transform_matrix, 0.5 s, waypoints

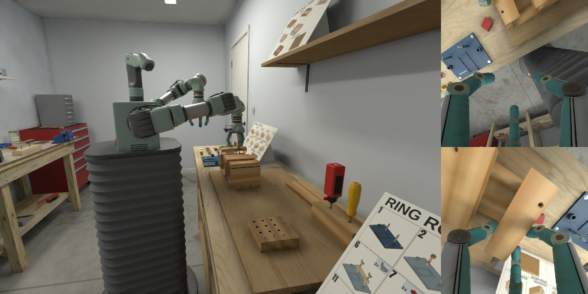R 565 65 170, 0 -1 -100, 17 99 -1, 47, tips 0 -40 147, 21 17 145, -22 16 144. L 361 150 313, 0 0 -100, -15 -99 0, 77, tips 0 47 147, 40 -23 147, -40 -23 146. Base. Camera 32 -1079 462, 34 91 -22, 94 -35 -1
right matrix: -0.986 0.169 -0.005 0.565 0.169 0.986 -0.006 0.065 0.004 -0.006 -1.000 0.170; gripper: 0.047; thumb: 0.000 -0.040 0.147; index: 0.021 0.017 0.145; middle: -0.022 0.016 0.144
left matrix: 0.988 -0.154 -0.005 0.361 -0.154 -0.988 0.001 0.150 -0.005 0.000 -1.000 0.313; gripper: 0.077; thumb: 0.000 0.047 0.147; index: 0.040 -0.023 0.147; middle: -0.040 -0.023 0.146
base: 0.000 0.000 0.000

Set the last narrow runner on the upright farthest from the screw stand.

right matrix: -0.989 0.148 -0.019 0.562 0.149 0.989 -0.023 0.063 0.015 -0.025 -1.000 0.158; gripper: 0.032; thumb: 0.000 -0.025 0.143; index: 0.019 0.006 0.142; middle: -0.023 0.008 0.143
left matrix: 0.988 -0.153 -0.005 0.361 -0.153 -0.988 0.001 0.149 -0.005 -0.001 -1.000 0.313; index: 0.040 -0.024 0.147
